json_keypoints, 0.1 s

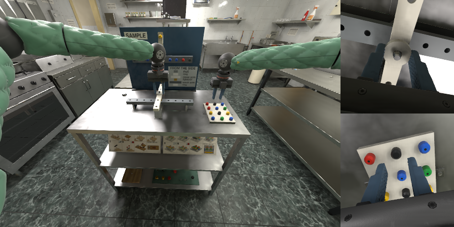R 787 -293 75, 0 0 -100, -3 -100 0, 32. L 773 70 118, 0 0 -100, 3 100 0, 36. Camera 150 -1 429, 80 1 -61, 1 -100 0
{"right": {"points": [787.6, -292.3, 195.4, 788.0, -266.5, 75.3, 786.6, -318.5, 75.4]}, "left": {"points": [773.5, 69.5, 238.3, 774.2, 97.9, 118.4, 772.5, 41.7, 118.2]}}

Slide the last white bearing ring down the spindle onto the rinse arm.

{"right": {"points": [787.6, -292.2, 195.4, 787.9, -266.4, 75.4, 786.6, -318.3, 75.4]}, "left": {"points": [773.7, 70.6, 248.8, 774.8, 107.5, 128.9, 772.5, 34.3, 128.7]}}
